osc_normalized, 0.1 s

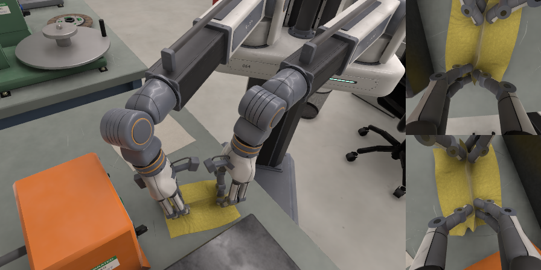R 597 -261 881, -6 34 -94, 93 36 8, 1, tips 0 -9 144, 12 8 146, -12 9 146. L 552 -170 880, 17 -16 -97, -82 -57 -5, 0, tips 0 7 145, 12 -8 146, -12 -8 146. Camera 900 -182 1414, -70 -9 -70, -19 98 6

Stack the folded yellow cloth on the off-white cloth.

[0.000, 0.000, 0.000, -0.028, 0.031, -0.050, 1.00, 0.000, 0.000, 0.000, 0.000, 0.000, 0.000, 0.000, 0.000, 0.000, 0.001, 0.003, 0.003, -0.012, 0.015, 0.080, 1.00, 0.000, 0.000, 0.000, 0.000, 0.000, 0.000, 0.000, 0.000, 0.000]
